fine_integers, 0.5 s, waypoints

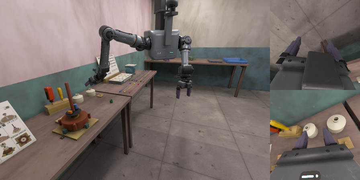R -55 -757 969, -46 -67 -58, -69 68 -23, 52. L 461 -44 949, 0 0 -100, 7 -100 0, 94. Base. Camera 1197 -672 1374, -88 28 -38, 31 95 -3
-5537,-75712,96888,7548,-21571,6881,5229,46132,-4431,94868,31392,1077,60,9400,0,0,0

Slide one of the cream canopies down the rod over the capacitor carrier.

-16330,-73588,90208,9388,-17732,6300,5229,46120,-4430,94874,31389,1077,62,9400,4,2,2
